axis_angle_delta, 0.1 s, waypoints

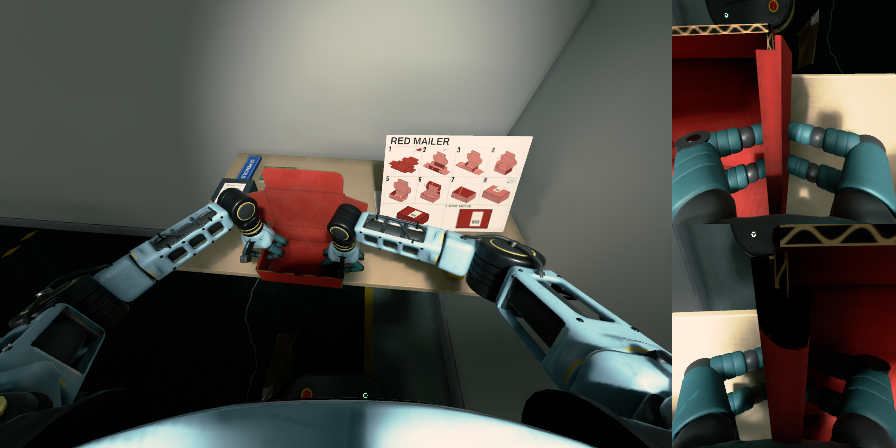R 445 -21 -7, 1 0 -100, 12 99 0, 3, tips 19 -9 108, 19 10 106, -19 11 107, -19 -8 108. L 473 203 17, -1 -11 -99, 11 99 -11, 3, tips 19 8 105, 19 -11 105, -19 -11 105, -19 9 105. Base. Head 0 52. Camera 124 1 617, 62 0 -79, 0 -100 0

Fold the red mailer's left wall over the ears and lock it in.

right position: 0.0 -0.1 -1.0; rotation: -0.88 0.46 -0.15 0.6; gripper: 0.0; thumb: 0.0 1.1 -1.0; index: 0.0 -1.4 -1.2; middle: 0.0 -1.4 -1.3; ring: 0.0 1.6 -1.6
left position: 0.0 0.2 -1.2; rotation: 0.99 -0.10 -0.05 7.8; gripper: 0.0; thumb: 0.0 -0.7 -0.5; index: 0.0 1.1 -0.8; middle: 0.0 1.0 -0.7; ring: 0.0 -1.3 -0.9
base: 0.0 0.0 0.0
head: -0.6 0.0
